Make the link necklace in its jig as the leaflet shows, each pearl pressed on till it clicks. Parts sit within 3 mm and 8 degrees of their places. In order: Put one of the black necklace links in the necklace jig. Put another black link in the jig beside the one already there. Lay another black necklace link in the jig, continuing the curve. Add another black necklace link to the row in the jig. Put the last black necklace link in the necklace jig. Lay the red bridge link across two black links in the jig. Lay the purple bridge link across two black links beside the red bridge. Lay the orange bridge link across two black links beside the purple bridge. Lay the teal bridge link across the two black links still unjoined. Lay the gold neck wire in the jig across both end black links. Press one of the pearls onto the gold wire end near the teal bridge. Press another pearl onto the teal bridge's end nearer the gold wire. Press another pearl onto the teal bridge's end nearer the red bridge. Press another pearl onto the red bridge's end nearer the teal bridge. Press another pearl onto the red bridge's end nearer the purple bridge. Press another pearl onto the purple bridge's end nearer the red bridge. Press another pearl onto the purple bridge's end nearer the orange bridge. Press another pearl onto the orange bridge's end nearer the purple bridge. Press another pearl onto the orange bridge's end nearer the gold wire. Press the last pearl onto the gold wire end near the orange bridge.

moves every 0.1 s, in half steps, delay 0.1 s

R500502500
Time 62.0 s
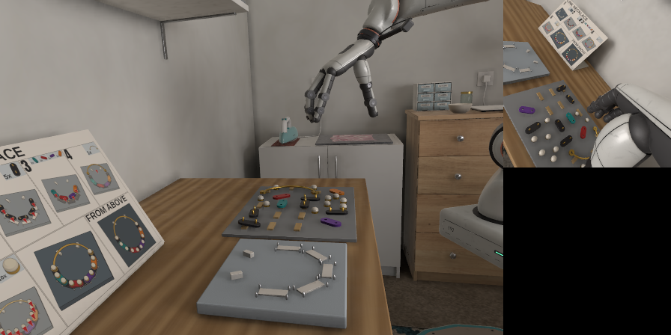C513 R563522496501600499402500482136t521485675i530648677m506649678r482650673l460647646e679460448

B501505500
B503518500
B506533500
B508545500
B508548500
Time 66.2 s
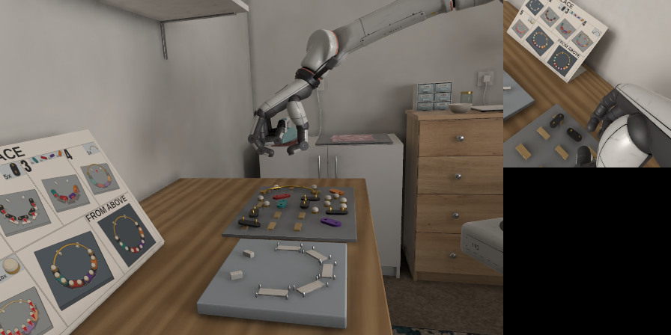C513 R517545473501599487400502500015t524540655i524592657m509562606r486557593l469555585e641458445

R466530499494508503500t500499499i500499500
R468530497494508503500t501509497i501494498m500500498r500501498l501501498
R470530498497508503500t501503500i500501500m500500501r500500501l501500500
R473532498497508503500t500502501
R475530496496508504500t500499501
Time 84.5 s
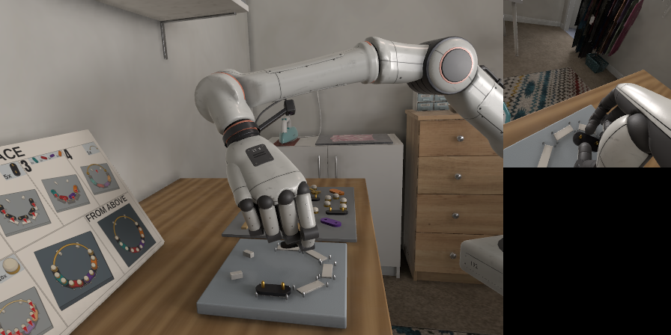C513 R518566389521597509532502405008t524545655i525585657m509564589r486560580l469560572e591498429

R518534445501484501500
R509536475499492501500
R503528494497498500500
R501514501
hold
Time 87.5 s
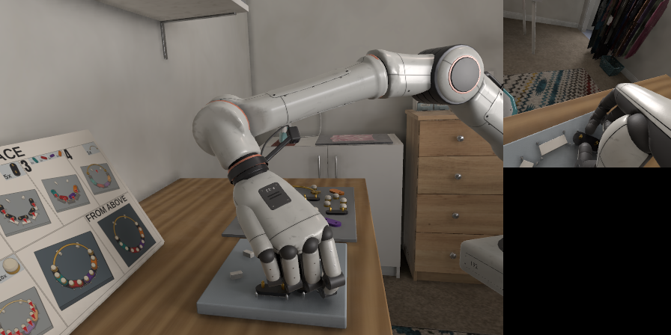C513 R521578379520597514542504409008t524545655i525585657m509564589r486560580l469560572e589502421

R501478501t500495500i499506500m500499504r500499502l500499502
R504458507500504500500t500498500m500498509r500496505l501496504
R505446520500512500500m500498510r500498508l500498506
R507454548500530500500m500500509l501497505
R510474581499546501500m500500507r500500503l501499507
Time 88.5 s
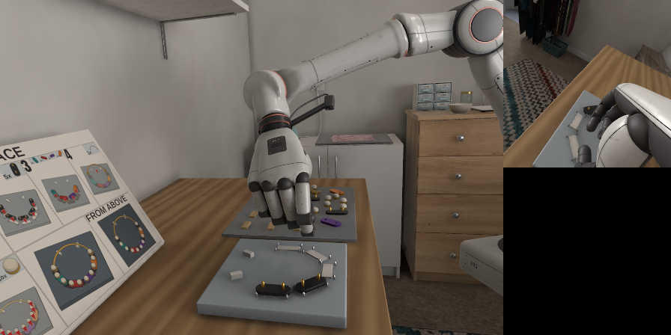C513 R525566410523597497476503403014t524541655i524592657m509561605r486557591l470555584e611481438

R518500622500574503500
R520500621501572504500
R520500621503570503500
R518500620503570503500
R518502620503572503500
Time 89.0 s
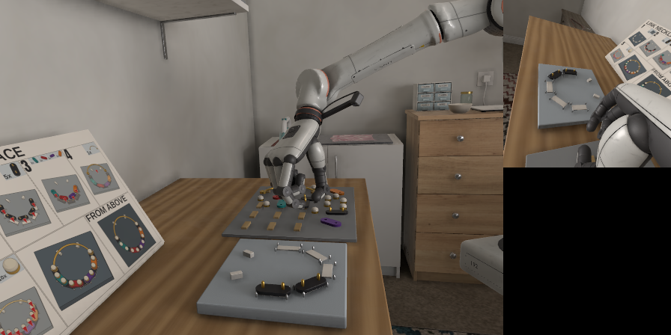C513 R530565442515597482419501441014t524541655i524592657m508561605r486557594l470555584e634471445

R518502620503572503500
R518502620504572502500
R519506614507568502500
R517512607507564502500
R513524581506550500500
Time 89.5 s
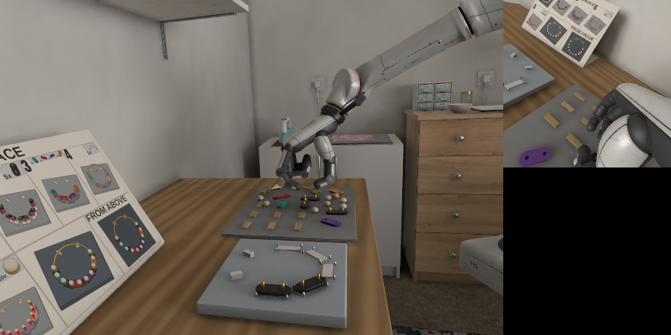C513 R534566473500597477400501504014t524541655i524592657m508561605r486557594l470555584e649468442

R508536553506532500500
R503534527506516500500
R501524507
hold
hold
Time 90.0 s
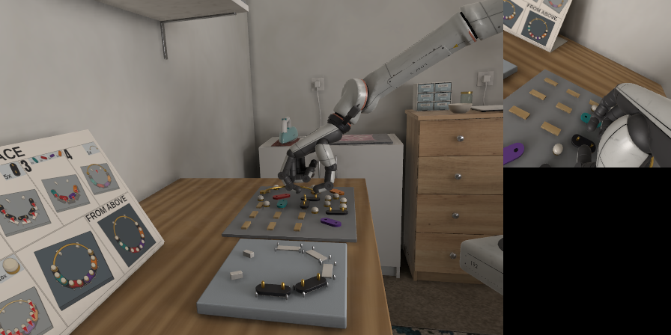C513 R535573483495598479403500526014t524541655i524592657m508561605r486557594l470555584e650468442

R500502500
hold
R500502500
hold
hold
R500502497
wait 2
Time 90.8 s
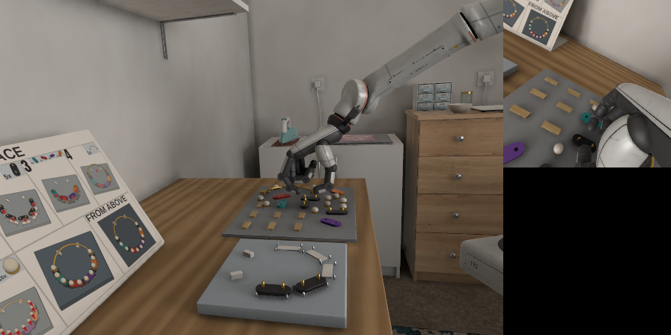C513 R535573483495598480403500525014t524541655i524592657m508561605r486557594l470555584e650468442

hold
R496508501
R492514500499500499500
R489520500
R489524500
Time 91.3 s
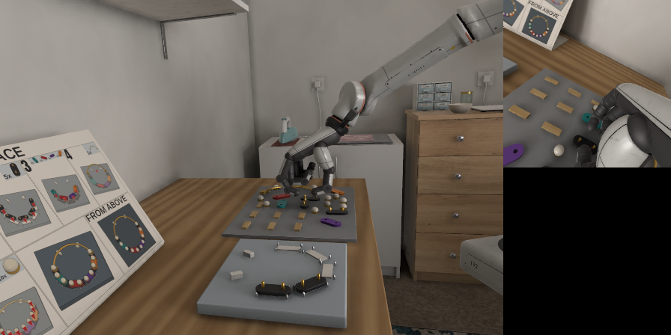C513 R534575483496598480403501525014t524541655i524592657m508561605r486557594l470555584e648468443

R494524500
R499520501
R500516500
R501512499
R501508499
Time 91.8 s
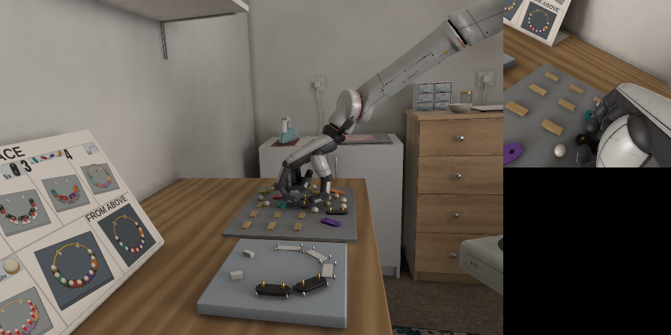C513 R532580483496598479403501525014t524541655i524592657m508561605r486557594l470555584e645469445

R501504499500500500500
hold
hold
Rt500503500i500497500
Rt501505500i501494500
hold
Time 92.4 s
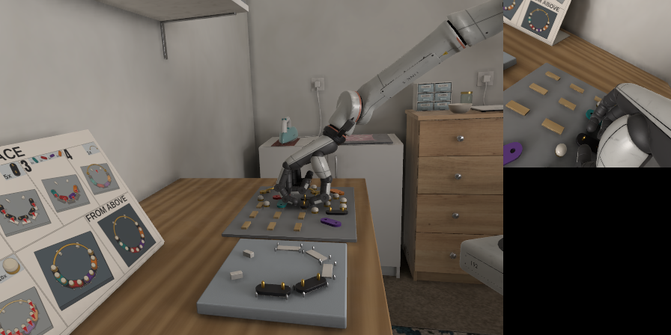C513 R532581483496598479403501525012t524543655i524591657m508561605r486557594l470555584e645469445

Rt500503500i501494499
Ri501494500
Rt500502500i500495500
R501502501t500500499i500498499m500501500r500500499
Rt500503497i500497496m500500496r500500496l501501497
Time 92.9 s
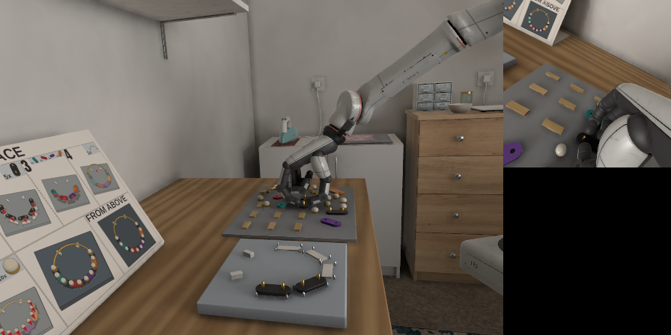C513 R532580483496598479403501525006t524546656i525584658m508561605r486557594l470555584e645469445

Rt501506497i501494496m501500495l501501496
Ri501495497m500500495r500500496l501501496
Rt501508497i501493498m500500495r500500496l501501496
Rm500500496r500500496
Rm500500496r500501496l500501497
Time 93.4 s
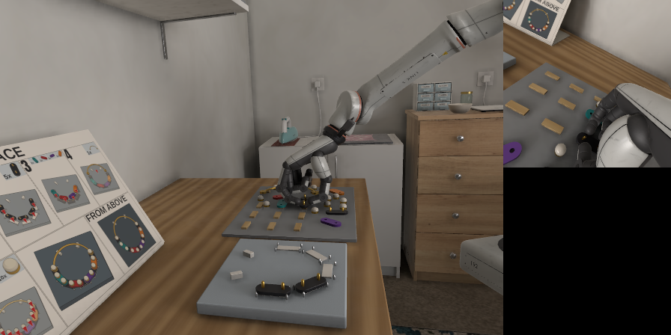C513 R532581483496598479403501525006t525545655i525585657m509562598r486557587l470557578e645469445

R501500499m500500496r499501496l500501497
R501492499m500500496r499501496l500501497
R502480496m500500496r500501496l500501497
R501458480
R499440457m500502498r500502498l500501498
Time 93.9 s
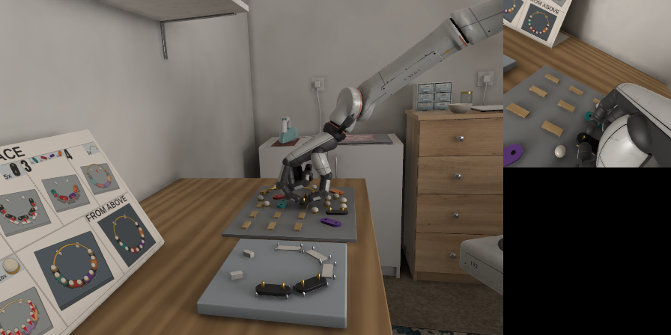C513 R532577483496598479403501525006t525545655i525584657m509562591r486559581l469559574e646469445

R497440421
R496456389499500501500
R496478370
R495494365
R495502363
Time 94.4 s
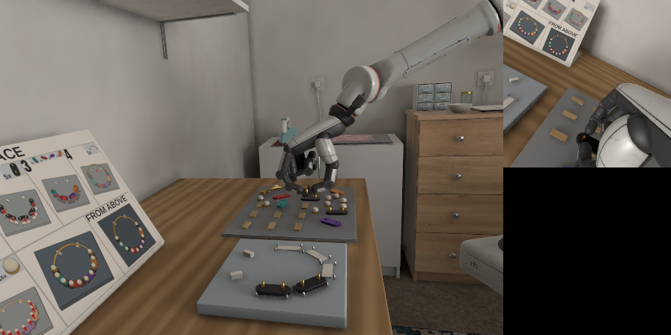C513 R531566456495598480403500526007t525545655i525584657m509564590r486560580l469560572e658467437

R495502360496500501500
R496502364
R495500363
R497502361
R497504361494498500500
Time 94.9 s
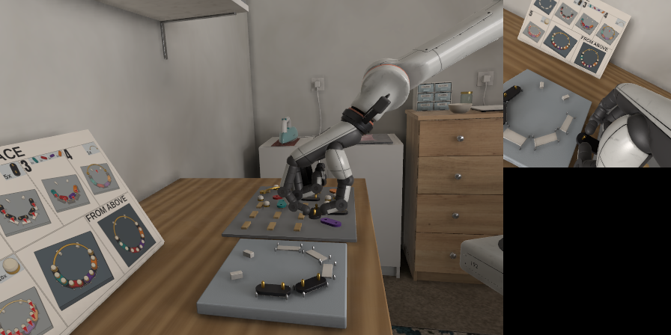C513 R529566420495598480403500526007t525545655i525584657m509564590r486560580l469560572e662468437

R496506370
R497514380496500501500
R499528414
R500540450
R499536479
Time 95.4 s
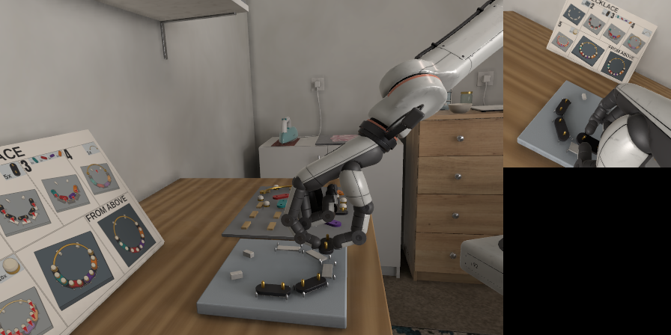C513 R528569390494598480403499526007t525545655i525584657m509564590r486560580l469560572e654468436

R500524494
R500510503497500500500
hold
hold
hold
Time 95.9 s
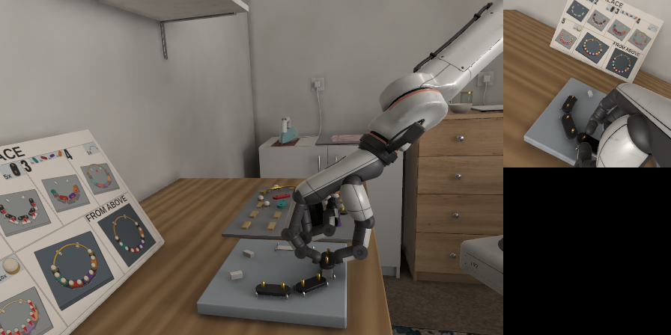C513 R528573388494597478403500526007t525545655i525584657m509564590r486560580l469560572e651468434

hold
R501502501
R503502503
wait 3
R501508504500498500500
R501512507501496499500
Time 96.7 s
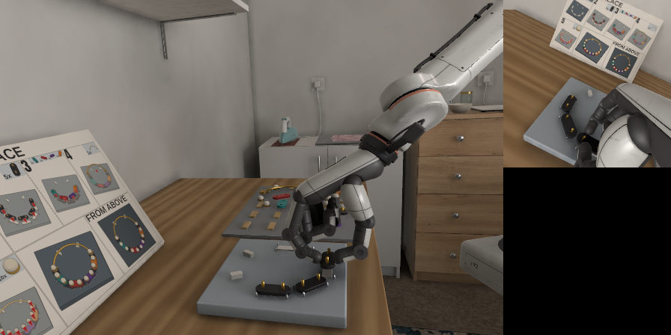C513 R528573388494597478403500526007t525545655i525584657m509564590r486560580l469560572e651468434

R501514507
R501510504500498500500
R503510503
R501510501
R501510501
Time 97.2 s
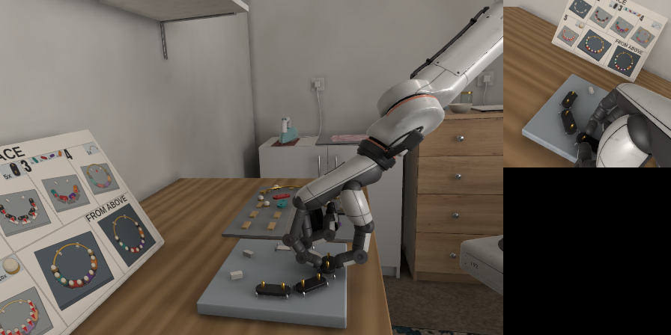C513 R528576390495598478403501524007t525545655i525584657m509564590r486560580l469560572e650468434

R501510501
R501508501t500507498i501492496m500500499r499501499
R501506501
R501506501
hold
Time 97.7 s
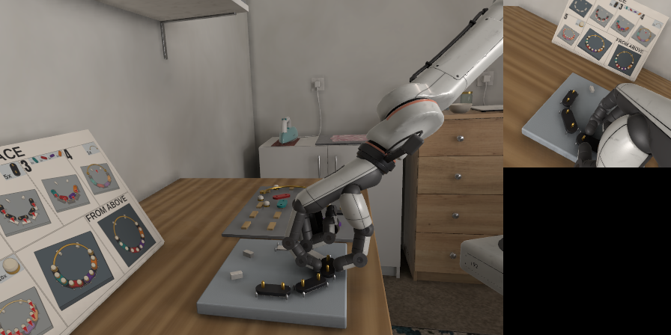C513 R528577390495598478403500524007t524546655i525584657m509564589r485561579l469560572e649468434

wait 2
R501504501t501504499i501496498
R501502501t501500500i500499500
Rt500499500i500501500
R501500501t500498500i500502500
R503492500t500497500i500503500
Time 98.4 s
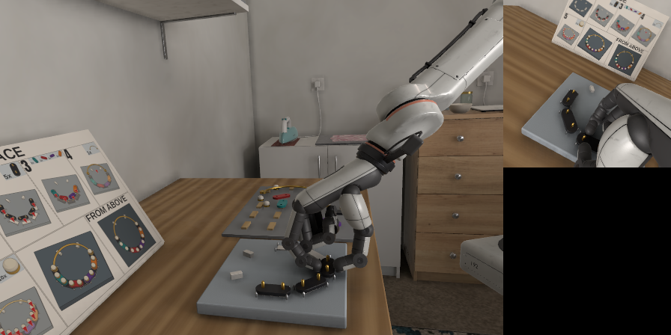C513 R528578390495598478403501524008t525545655i525585657m509564589r485561579l469560572e649468434

R501480501t500496500i499506500m500499505r500498503l501498503
R501462504500502500500t500498500m500499508r500499505l500498505
R502450514500508500500m500499508r501496507l501497508
R504454540500522500500m500500509r500498508l501498506
R506472565501538499500m500500508r500499506l500501504
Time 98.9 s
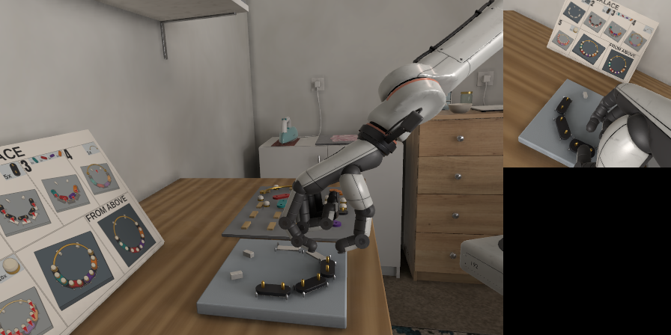C513 R528568392494597478404500528014t524541655i524591657m509562598r486557586l469556579e653468435

R511488591501554499500m500499505r500501505l500500502
R516498608501564499500m500500503r500500503l501500502
R520502618501568499500i500500499r500500503l501499503
R523504621503570500500
R527504623504570499500t500501500
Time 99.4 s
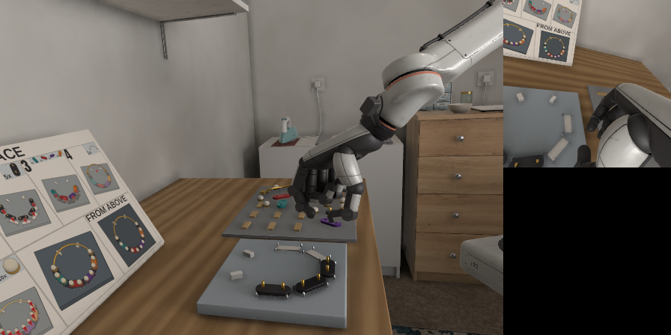C513 R532565419484597484433501574014t524541655i524592657m509562605r486557594l470556584e660467438

R534506624503570497500
R539506625503568497500
R545508625503570497500
R548516616504568496500
R546526602504560496500
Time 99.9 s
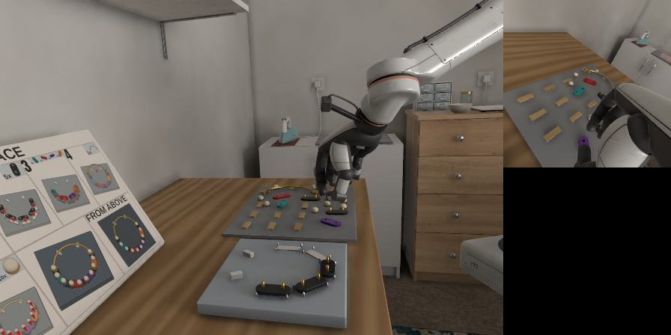C513 R542566452478597496490502600013t524542655i524592656m509562605r486557594l470556585e660467438

R537538575504546499500
R525544545504528499500
R513536523504514496500
R504522507503506497500
hold
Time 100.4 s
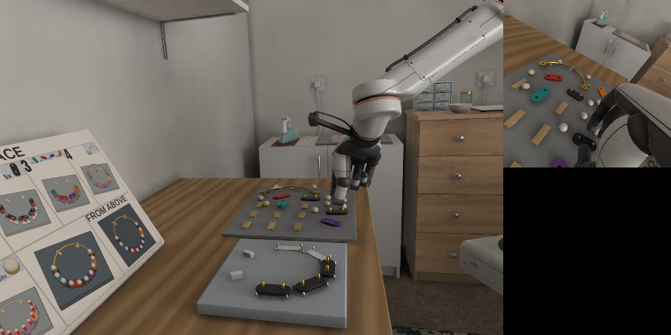C513 R550574467479598504520501598013t524542655i524592656m509562605r486557594l470556585e654468437

hold
R501502501
hold
Rt500502499i500497500
R501506504t500501499i500498500r500500499
R501510507t500504499i500496499m500500497r500500497l501500498
R502514511t500499500i500499500m499500500r500500499l501500500
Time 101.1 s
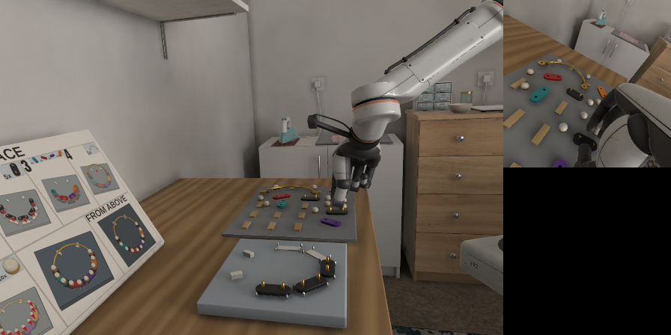C513 R550575467480598504520500598011t525543654i525590656m509562605r486557594l470556585e653468437

R504516513t500501499i500497499m500500499r500500499l500500499
R504516513499500499500t500500501i500500501m500500502r500500502l500500501
R502516511t500501500i500498500m500500501r500500501
R501518507t500500501i500500501m500500502
R503520503
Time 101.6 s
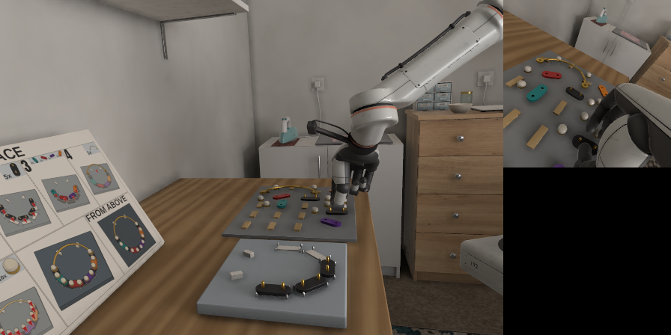C513 R550578470480598503520501598009t525545654i525588657m509562605r486557594l470556584e651468437

R501518501i500501500
R500512500
hold
hold
hold
hold
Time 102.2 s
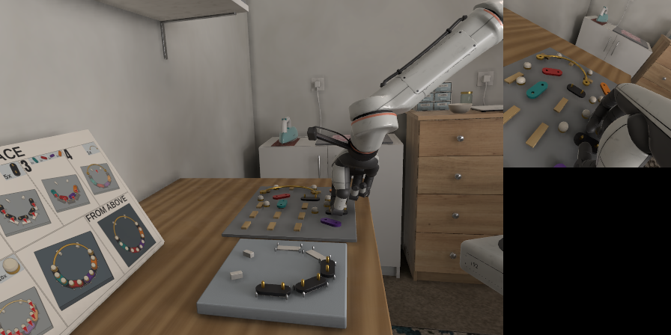C513 R550581470480598504520501598008t525546654i525589657m509562606r486557594l470556584e650468437

Rt499498501
Rt499500501i500498500
Rt500503501i501495500
R501502501
R501500501t500503501i500495500
Ri500499499
Rt500503500
Rt500503500
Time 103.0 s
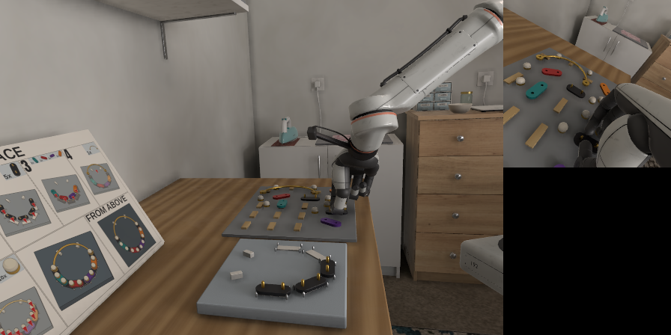C513 R550581470480598504520500598002t525549655i525584657m509562606r486557594l470556584e650468437

Rt500504500
hold
Rt500503500
Rt500503500
Rt499503500
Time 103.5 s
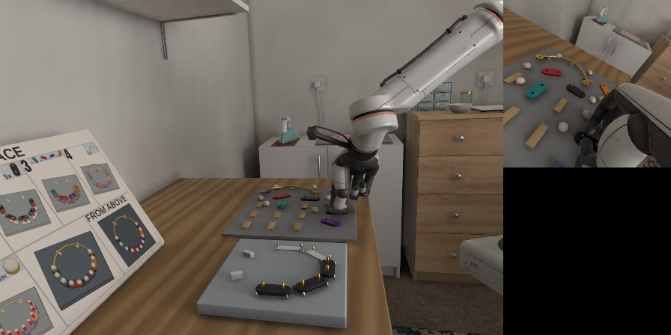C513 R550581470480598504520500598000t525554655i526585656m509562606r486557594l470556584e650468437

Rt499503500
Rt500503500
Rt501500500i500499500m500500499
Rt500502498i500496499m500500497r500500497l500500498
Rt501504497i501493498m500499495r500500496l501500496
